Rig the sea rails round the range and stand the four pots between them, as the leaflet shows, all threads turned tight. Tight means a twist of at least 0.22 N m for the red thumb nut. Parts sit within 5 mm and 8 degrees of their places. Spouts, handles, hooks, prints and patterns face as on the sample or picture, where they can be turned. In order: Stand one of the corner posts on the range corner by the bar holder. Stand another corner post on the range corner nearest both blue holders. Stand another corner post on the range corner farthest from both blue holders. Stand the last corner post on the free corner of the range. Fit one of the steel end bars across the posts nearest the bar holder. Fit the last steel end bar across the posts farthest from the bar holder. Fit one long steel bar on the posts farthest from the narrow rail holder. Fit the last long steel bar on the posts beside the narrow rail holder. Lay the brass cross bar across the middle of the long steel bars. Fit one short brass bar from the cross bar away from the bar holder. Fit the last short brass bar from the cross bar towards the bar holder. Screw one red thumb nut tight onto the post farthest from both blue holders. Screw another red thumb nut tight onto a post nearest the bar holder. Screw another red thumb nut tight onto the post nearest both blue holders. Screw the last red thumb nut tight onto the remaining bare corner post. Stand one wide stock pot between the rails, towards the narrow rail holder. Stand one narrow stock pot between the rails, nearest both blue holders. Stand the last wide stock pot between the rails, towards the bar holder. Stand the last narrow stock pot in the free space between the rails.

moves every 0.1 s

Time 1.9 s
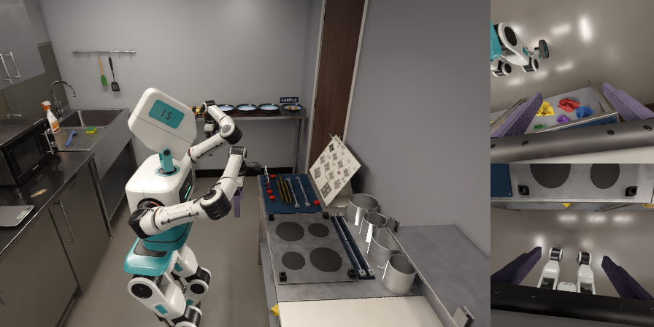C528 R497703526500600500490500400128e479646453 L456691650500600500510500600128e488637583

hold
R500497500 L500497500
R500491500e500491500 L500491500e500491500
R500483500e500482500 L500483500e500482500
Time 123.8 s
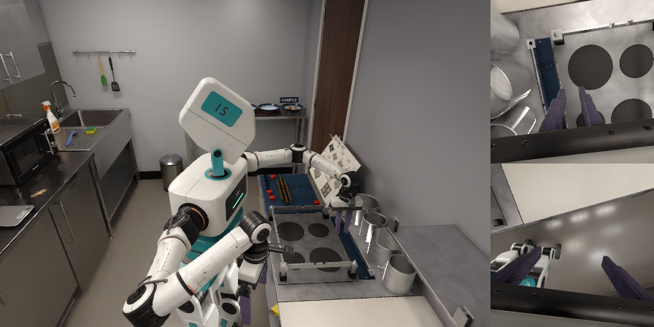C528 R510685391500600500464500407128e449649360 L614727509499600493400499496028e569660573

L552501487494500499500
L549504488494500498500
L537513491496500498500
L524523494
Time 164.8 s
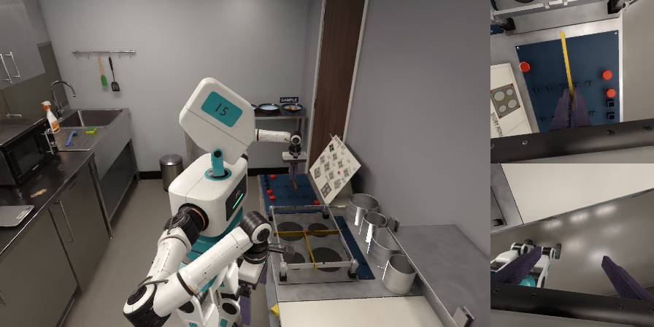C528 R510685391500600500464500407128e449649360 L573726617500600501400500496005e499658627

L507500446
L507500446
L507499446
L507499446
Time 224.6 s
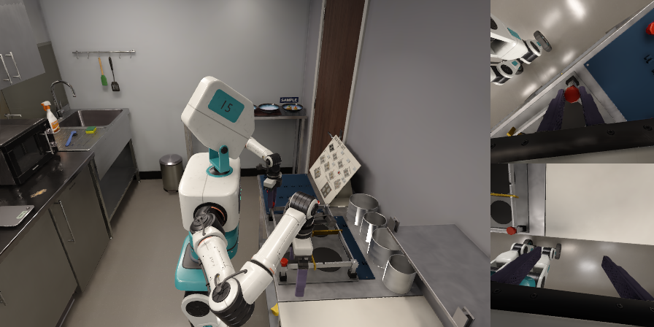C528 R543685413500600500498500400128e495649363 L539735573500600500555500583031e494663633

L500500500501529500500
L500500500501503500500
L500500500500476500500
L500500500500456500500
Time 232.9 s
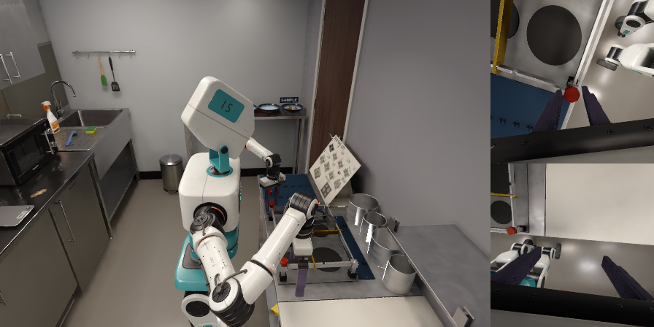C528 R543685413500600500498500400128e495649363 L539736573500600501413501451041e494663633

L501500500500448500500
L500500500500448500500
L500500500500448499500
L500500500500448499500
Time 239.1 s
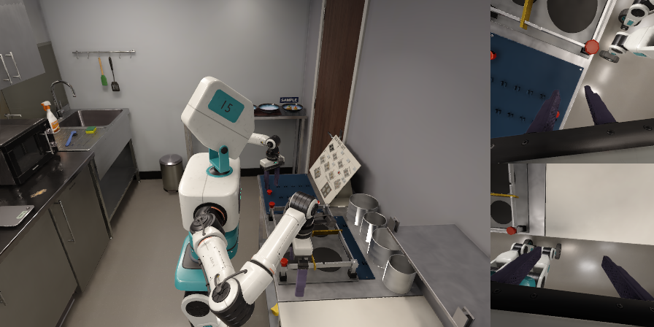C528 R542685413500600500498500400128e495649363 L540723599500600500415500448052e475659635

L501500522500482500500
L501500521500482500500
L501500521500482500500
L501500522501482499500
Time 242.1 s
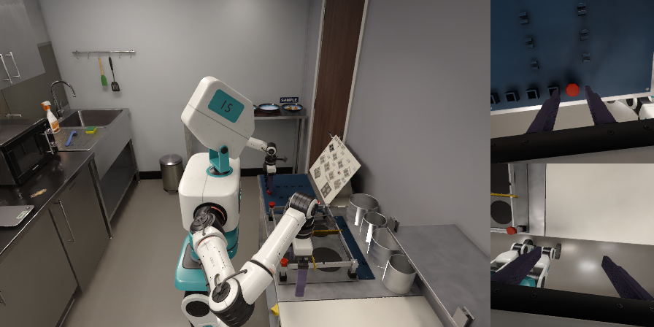C528 R542685413500600500498500400128e495649363 L542751636500600500505500400052e471659635

L500516500
L499514500
L500510500
L500506500
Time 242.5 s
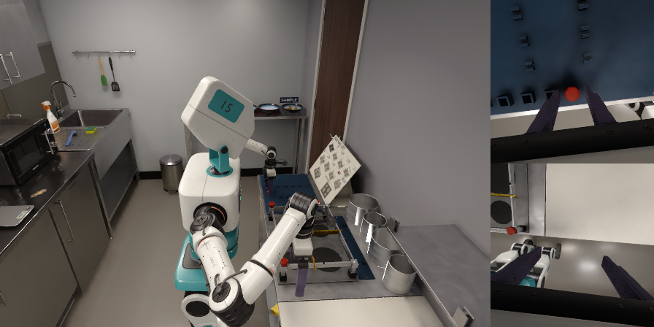C528 R542685413500600500498500400128e495649363 L541756636500600501506501400052e473659635

hold
hold
L500498500
L500492500499499500500
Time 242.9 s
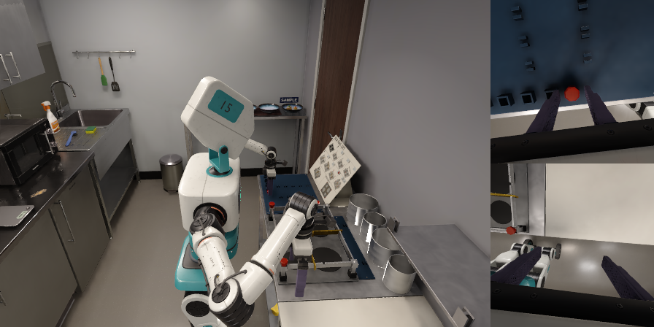C528 R542686413500600500498500400128e495649363 L541756636500600501506501400052e472659635

L500491500499494500500e494502500
L500495500500489500500
L500497500500485500500
L500497500500483500500
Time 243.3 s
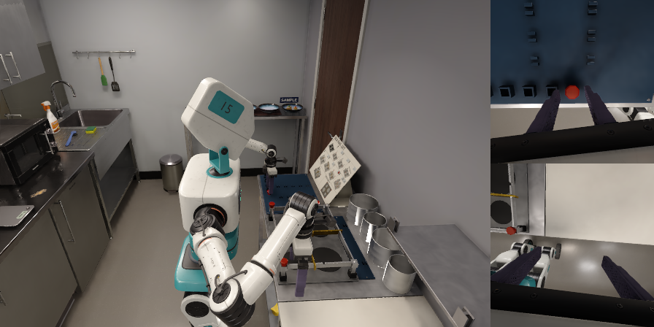C528 R543685413500600500497500400128e496650363 L542753636500600501521501402052e471660635

L500498500500483500500
L500498500500483500500
L500498500500483500500
L500498499500483500500
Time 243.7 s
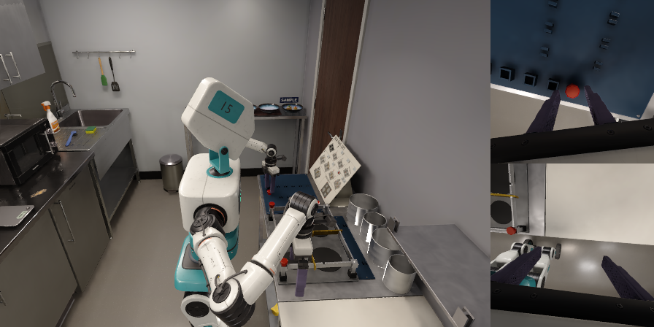C528 R543685413500600500498500400128e496650363 L541752636500600501543501410052e471659635

L500498499500482499500
L500498500500482499500
L500498500500483500500
L500498500500483500500
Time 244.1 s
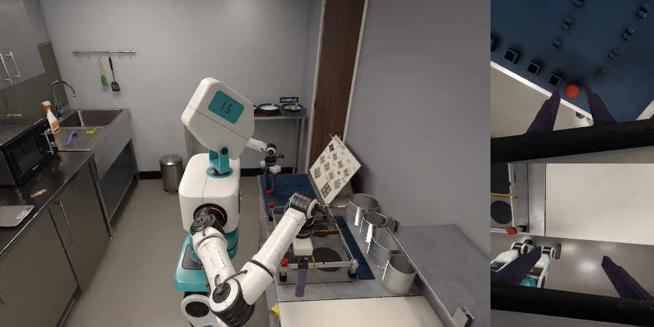C528 R542685413500600500498500400128e496650363 L541751636500600501568500427052e470659635

L500498500500483500500
L500497500500483500500
L500497500500483500500
L500498500500483500500
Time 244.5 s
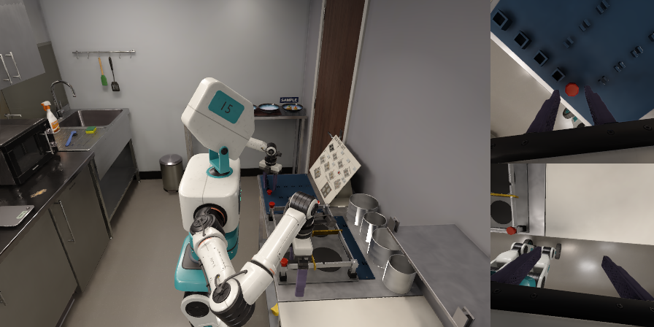C528 R542685413500600500498500400128e496650363 L541750635500600501585500448052e470659635

L500498501500483500500
L500498501500483500500
L500498500500484500500
Re500500499 L500498500500486500500e498503500
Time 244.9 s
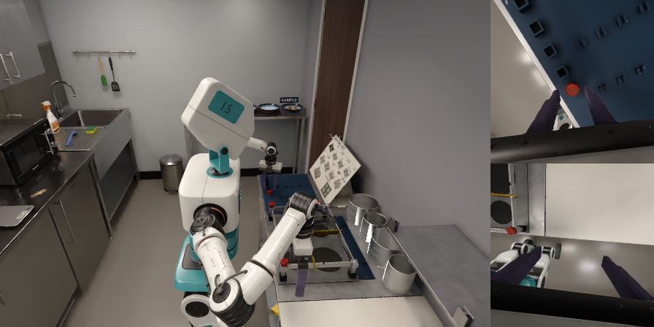C528 R542685413500600500498500400128e496650363 L542749636500600501596500472052e470658635

L500499500500489500500
L500499500500493500500
hold
hold
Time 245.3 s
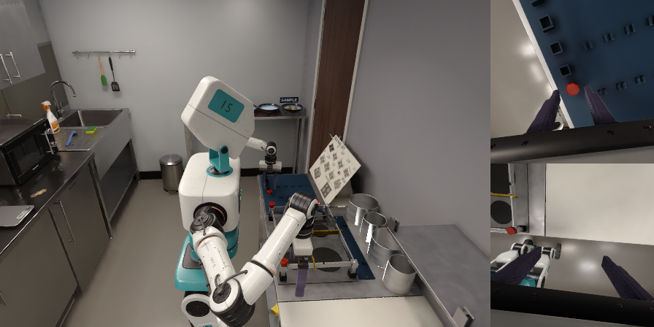C528 R542685413500600500497500400128e496650363 L541749636500600501599500483052e470659635

hold
L501505500499500500500
L501511500
L501514500
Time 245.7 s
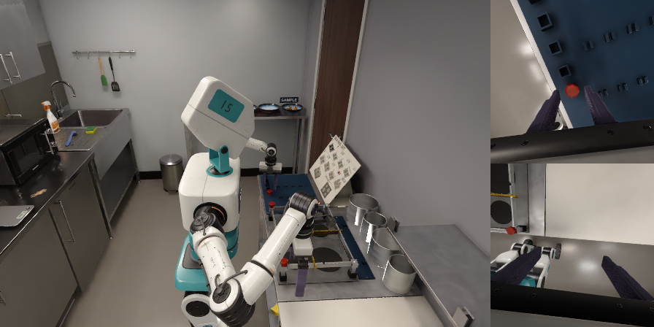C528 R542685413500600500498500400128e496650363 L542752636500600500599500483052e471659635

L500515500
L500514500
L500510500
L500505500
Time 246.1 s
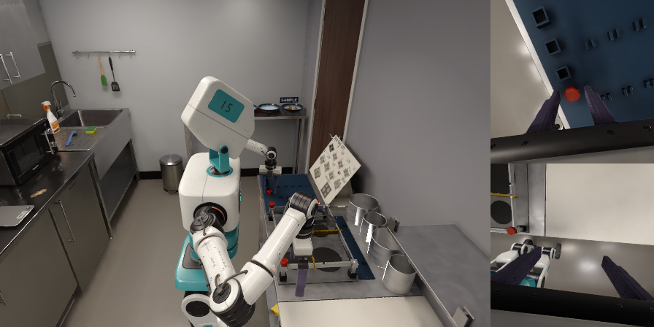C528 R543685413500600500498500400128e496650363 L542757636500600500599500483052e473660635

L500502500
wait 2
L500500500500500500460
L500500500500500500460
L500500500500500500460
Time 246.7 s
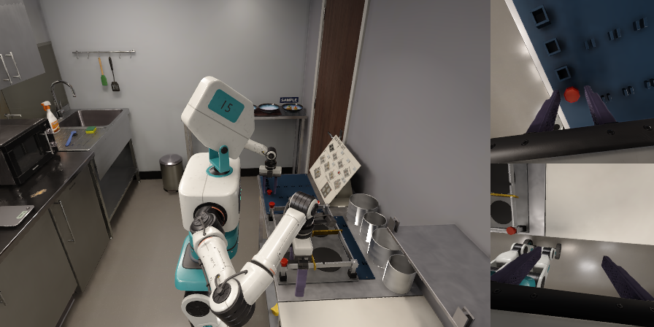C528 R542685413500600500498500400128e496650363 L542757636500600500599500483048e473660635

hold
L500500500500500500463
hold
L500498500
L500492500
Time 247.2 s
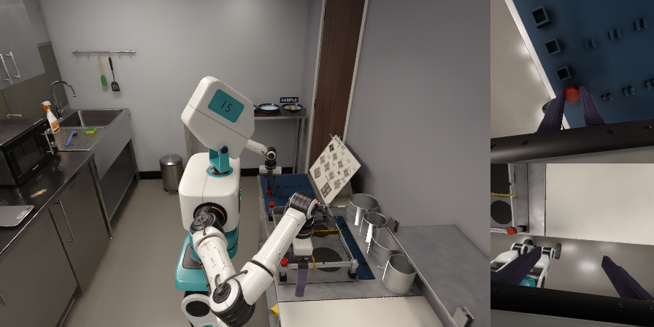C528 R542685413500600500498500400128e496650363 L542757636500600500599500483031e473660635

L500483500
L500474499500498500500
L500466500500495500500
L500461500500494500500
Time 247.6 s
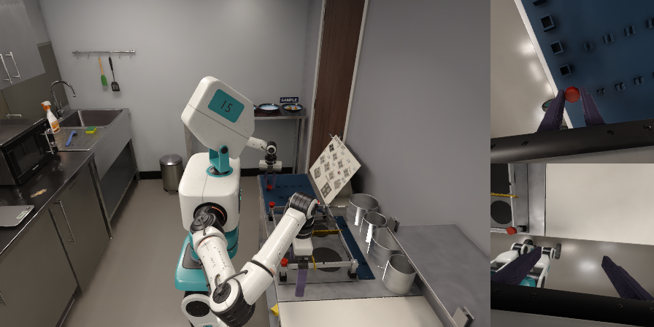C528 R542685413500600500498500400128e496650363 L542746636500600500599500487031e469659635

L500458500500494500500
L503457497500493500500
L508460493500492501500e506504502
L521473483500492501500
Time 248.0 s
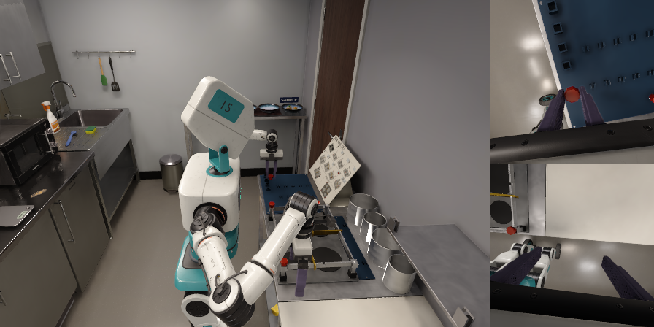C528 R542685413500600500498500400128e496650363 L543727634501600500600499497031e468659635

L533487473500491501500
L539496467500491500500
L541499465500492499500
L541501465500492499500
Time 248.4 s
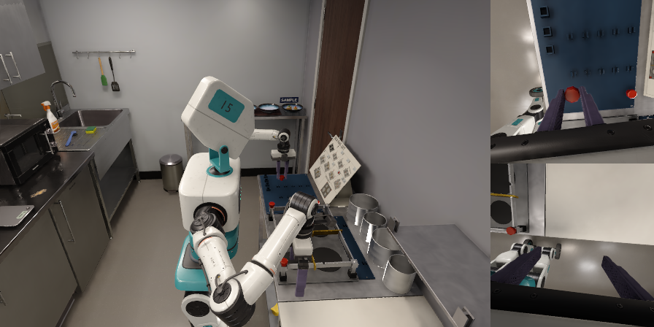C528 R543685413500600500498500400128e496650363 L560724621500600500599500511031e486660634

L542501465499492500500
L542500466499492500500
L541500466500492499500
L541500465501492499500e543498481
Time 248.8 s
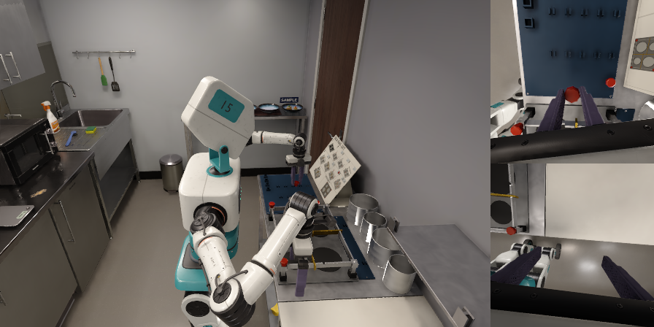C528 R543685413500600500498500400128e496650363 L578724605499600499597501523031e507662629

L541500465500492499500
L542499465500492499500
L541500466500492499500
L541500466500492499500
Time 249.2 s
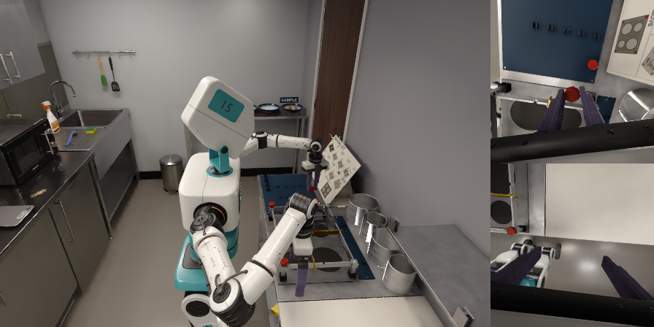C528 R543685413500600500498500400128e496650363 L597724590499600500594501535031e527662616

L540501466500492499500
L535506471500492499500
L528513478500493499500
L516517487500494499500
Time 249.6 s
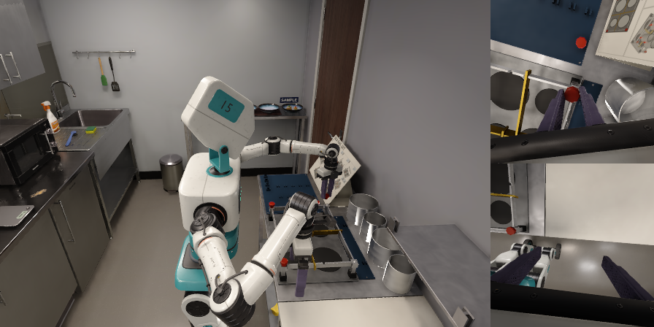C528 R543685413500600500498500400128e496650363 L612727577499600499589501546031e541663600

L507516495500496499500
L502510500
hold
hold
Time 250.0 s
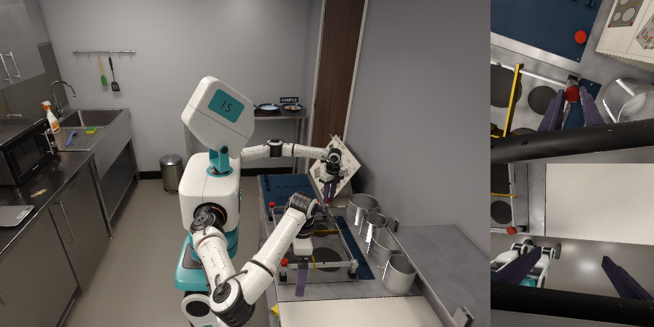C528 R542685413500600500498500400128e496650363 L614732576500600499587500550031e542665598

hold
L499501500
L498503500501500500500
L499505501
L500505501
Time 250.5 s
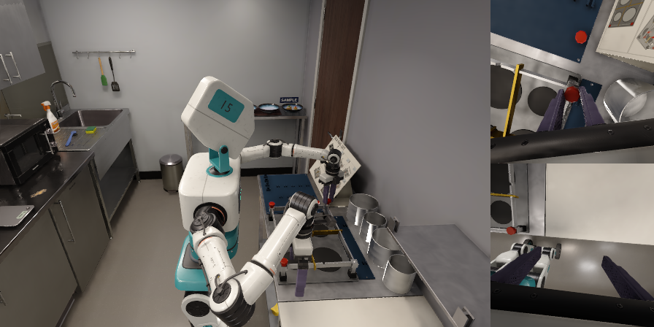C528 R542685413500600500498500400128e496650363 L614733576500600500587499550031e542665599

L500506500
L500506500
hold
hold
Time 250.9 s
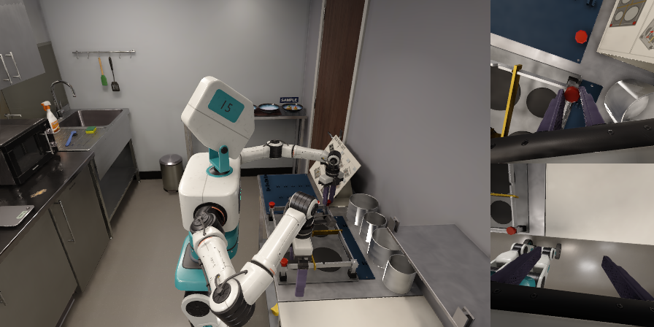C528 R542685413500600500498500400128e496650363 L614735576500600500587500550031e542666598

L500501500500523500500
L500501500500546500500
L500501500500553500500
L500501500500553500500
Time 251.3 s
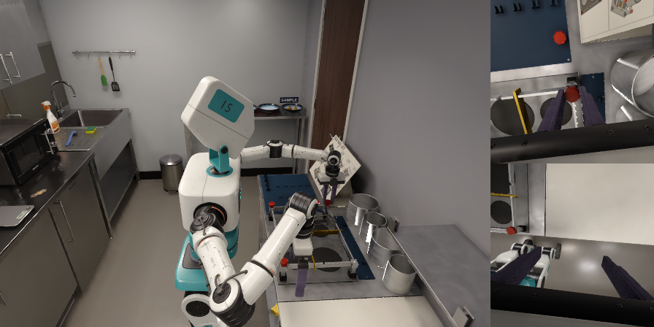C528 R542685413500600500498500400128e496650363 L614735576500600500600500507031e542666598

L500501499500554500500
L500501499500554500500
L500501500500554500500
L499501500500554500500
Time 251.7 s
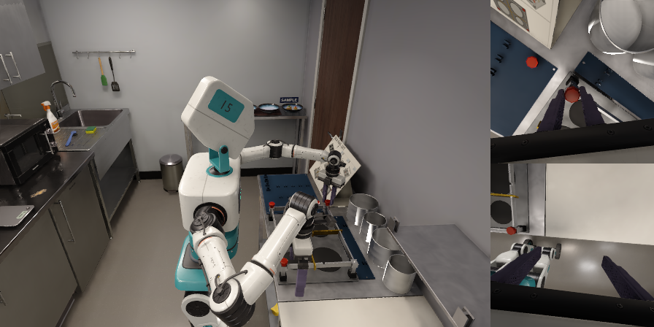C528 R542685413500600500498500400128e496650363 L614735576500600500565500424031e542666598

L499501500500554500500
L500501500500554500500
L500501500500553500500
L500501500501553500500
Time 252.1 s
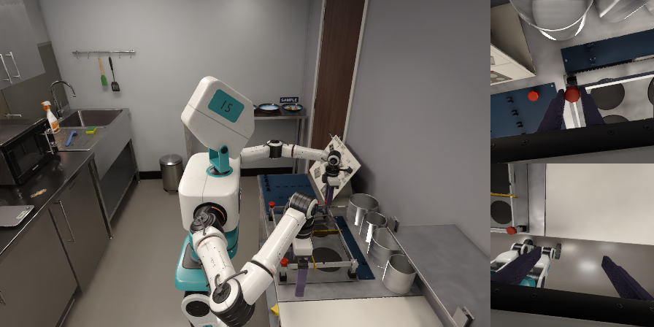C528 R542685413500600500498500400128e496650363 L614735576500600500489500401031e542665598

L500501500501554500500
L500501500500554500500
L500501500500554500500
L500501500500554500500
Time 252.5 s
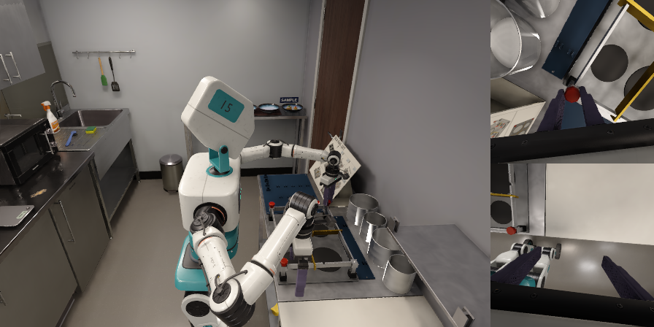C528 R542685413500600500498500400128e496650363 L614735576500600500419500441031e542665598

L500501500500554500500
L500501500500554500500
L500501500500554500500
L500501500500553500500
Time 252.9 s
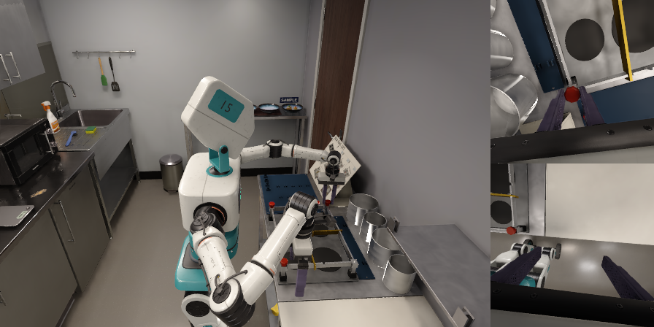C528 R542685413500600500498500400128e496650363 L614735576500600500402500520031e542665599

L500501500500553500500
L500501500500554500500
L500501500500554500500
L500501500500554500500
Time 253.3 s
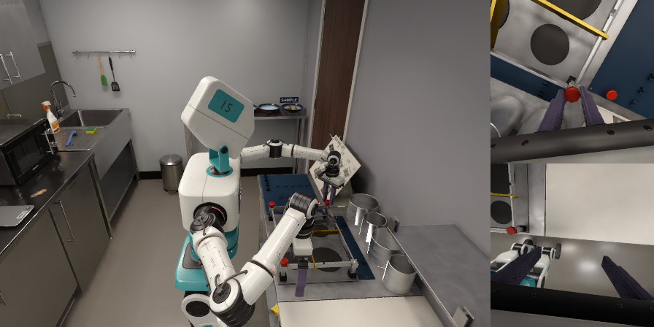C528 R542685413500600500498500400128e496650363 L614735576500600500448500586031e542665599

L500501500500554501500
L500501500500549501510
L500501500500529500500
L500501500500504500500
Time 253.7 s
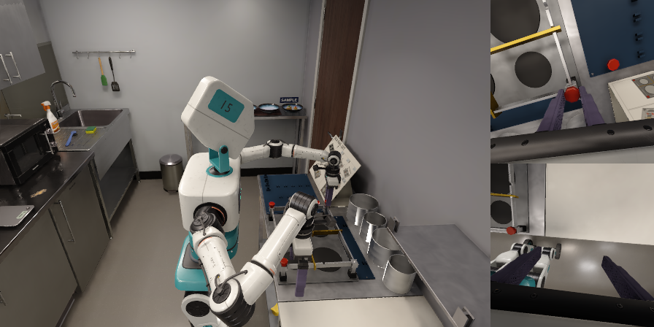C528 R542685413500600500498500400128e496650363 L614735576500600500512500599037e542665598

L500501500500476500500e499497501
L500500499500455500500
L500499500500448500500
L500500500500447500500
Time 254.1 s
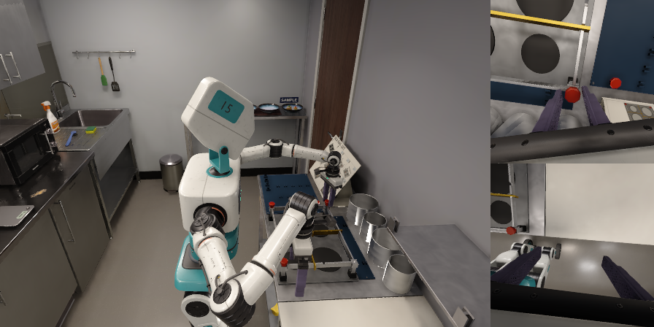C528 R542685413500600500498500400128e496650363 L614735576500600500467500594041e542664598

L500500500500446500500
L500500500500446500500
L500500500500447500500
L500500500500447500500
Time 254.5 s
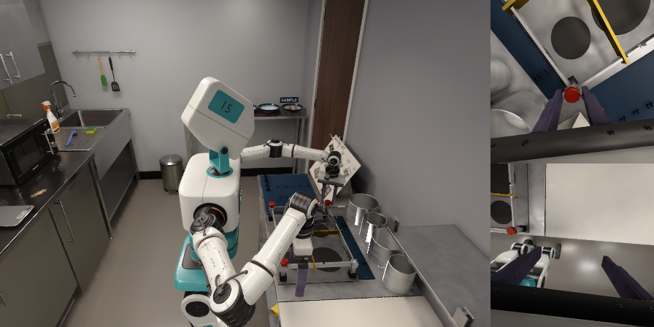C528 R542685413500600500498500400128e496650363 L614735576500600500405500530041e542665598

L500500500500447499500
L500500500500446499500
L500500500500446500500
L500500500500447500500
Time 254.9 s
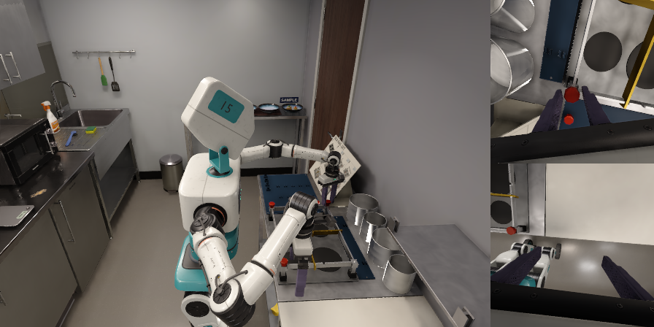C528 R542685413500600500498500400128e496650363 L613735576500600500413500451041e542665598

L500500500500447500500
L500500500500446500500
L501500500500446500500
L500500500500447499500
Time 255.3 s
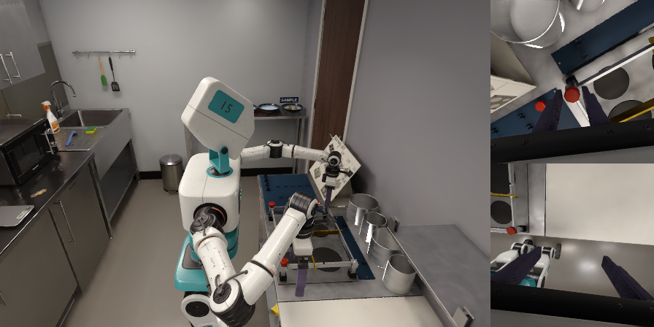C528 R542685413500600500498500400128e496650363 L614735576499600500477500403041e542666598

L500500500500447499500
L500500500500447500500
L500500500500447500500e501498499
L500500500500446500500
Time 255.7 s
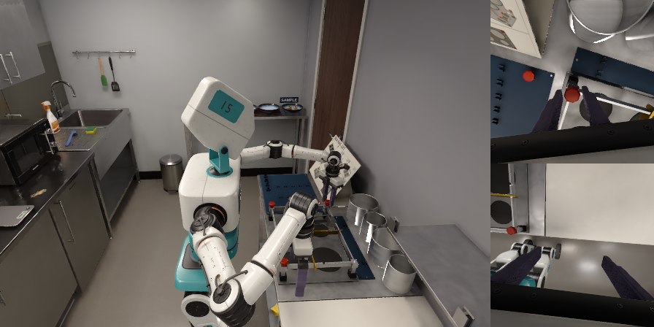C528 R543685413500600500497500400128e496650363 L614735576500600500555500417041e542666598

L500500500500446500500
L500501500500447500500
L500500500500447500500
L500500500500446500500
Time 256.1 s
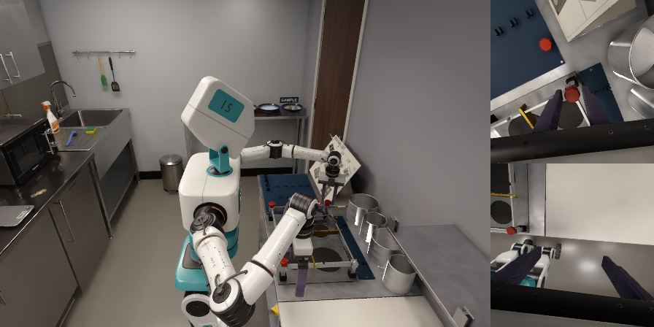C528 R543685413500600500498500400128e496650363 L614735576500600500599500484041e542666598

L500500500500446500500
L500500500500447500500
L500500500500447500500
L500500500500450500460
